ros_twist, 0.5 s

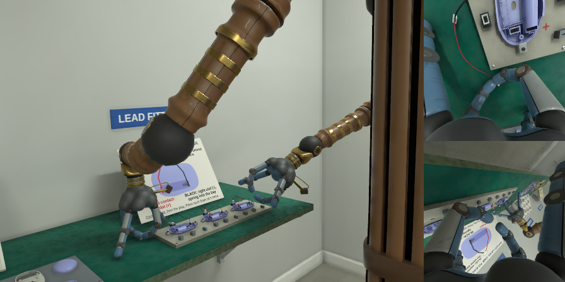R 444 -19 952, 36 76 -55, 23 49 84, 14, tips 0 -16 162, 142 0 161, 0 17 163, -146 0 157. L 619 329 851, -6 -3 -100, -86 -50 7, 0, tips 0 8 163, 144 0 160, 0 -9 162, -142 0 161. Base. Camera -320 846 1302, 74 -66 -13, -67 -74 -4

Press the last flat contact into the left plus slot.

right_twist: {linear: {x: 0.046, y: 0.041, z: 0.008}, angular: {x: -0.13, y: 0.17, z: -0.26}}
right_gripper: {position: 0.014}
right_thumb: {thumb_x: 0.000, thumb_y: 0.000, thumb_z: 0.000}
right_index: {index_x: 0.000, index_y: 0.000, index_z: 0.000}
right_middle: {middle_x: 0.000, middle_y: 0.000, middle_z: 0.000}
right_ring: {ring_x: 0.000, ring_y: 0.000, ring_z: 0.000}
left_twist: {linear: {x: -0.002, y: 0.000, z: 0.022}, angular: {x: 0.00, y: 0.00, z: 0.04}}
left_gripper: {position: 0.000}
left_thumb: {thumb_x: 0.000, thumb_y: -0.003, thumb_z: 0.001}
left_index: {index_x: -0.016, index_y: 0.000, index_z: 0.012}
left_middle: {middle_x: 0.000, middle_y: 0.000, middle_z: 0.000}
left_ring: {ring_x: 0.008, ring_y: 0.000, ring_z: 0.006}
cmd_vel: {linear: {x: 0.000, y: 0.000}, angular: {z: 0.000}}
